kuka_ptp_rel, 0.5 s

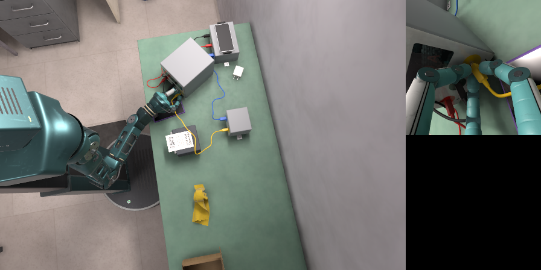R joints -53 -21 108 62 24 117, 379 259 47, 72 45 -53, -45 -29 -85, 12, tips 0 -12 150, 16 9 152, -10 6 151. Torso joints 657. Base. Camera 419 -197 1253, 4 19 -98, 98 -19 0

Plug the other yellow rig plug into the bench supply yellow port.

PTP_REL {A1 -0.77, A2 -1.41, A3 0.55, A4 -0.90, A5 1.11, A6 1.05}
GRIP(30.3)
SET_thumb({thumb_x 0.0, thumb_y -1.4, thumb_z 0.3})
SET_index({index_x 2.4, index_y 1.8, index_z 0.1})
SET_middle({middle_x -5.6, middle_y 3.3, middle_z 0.4})
